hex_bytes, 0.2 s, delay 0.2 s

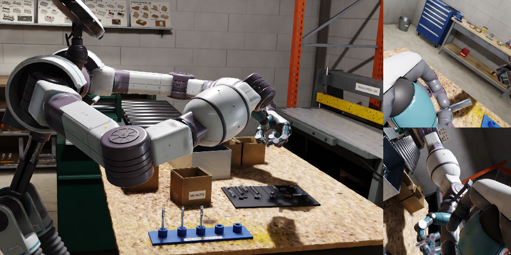R 251 334 1619, 46 77 45, -19 -41 89, 6, tips 24 40 133, 27 77 136, 9 54 93. L 272 418 1673, -46 55 -69, -84 -4 53, 0, tips 25 -45 132, 28 -70 135, 9 -56 78. Base. Camera 615, 1 21 98, 100 -4 0

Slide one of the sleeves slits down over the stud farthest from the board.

800800800800800800F3180080080080080080080080080083B7FE82E7D1867827FF98008008007FA80F7F8800800800800800800
